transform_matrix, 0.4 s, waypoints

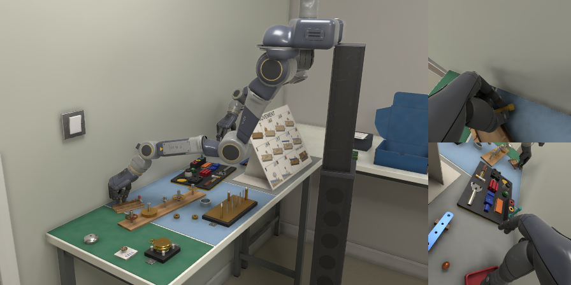R 425 -383 88, 0 0 -100, 33 94 0, 95, tips 15 -8 124, 24 102 125, 6 102 125, -10 40 66, -21 39 59. L 634 244 17, 11 -15 -98, -80 -60 0, 0, tips 15 -35 124, 16 -54 125, 6 -44 73, -10 -40 65, -21 -39 58. Base. Camera -159 1393 666, 33 -90 -30, -94 -35 2
right matrix: -0.944 0.329 0.004 0.425 0.329 0.944 0.002 -0.383 -0.003 0.003 -1.000 0.088; gripper: 0.095; thumb: 0.015 -0.008 0.124; index: 0.024 0.102 0.125; middle: 0.006 0.102 0.125; ring: -0.010 0.040 0.066; little: -0.021 0.039 0.059
left matrix: 0.589 -0.800 0.115 0.634 -0.785 -0.601 -0.150 0.244 0.189 -0.002 -0.982 0.017; gripper: 0.000; thumb: 0.015 -0.035 0.124; index: 0.016 -0.054 0.125; middle: 0.006 -0.044 0.073; ring: -0.010 -0.040 0.065; little: -0.021 -0.039 0.058
base: 0.000 0.000 0.000

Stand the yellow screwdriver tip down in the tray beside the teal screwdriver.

right matrix: -0.944 0.329 0.003 0.426 0.329 0.944 0.002 -0.384 -0.003 0.003 -1.000 0.088; ring: -0.010 0.041 0.065
left matrix: 0.589 -0.800 0.115 0.634 -0.785 -0.601 -0.150 0.245 0.189 -0.002 -0.982 0.018; thumb: 0.016 -0.047 0.121; index: 0.018 -0.044 0.122; middle: 0.006 -0.044 0.068; ring: -0.010 -0.040 0.061; little: -0.021 -0.040 0.055
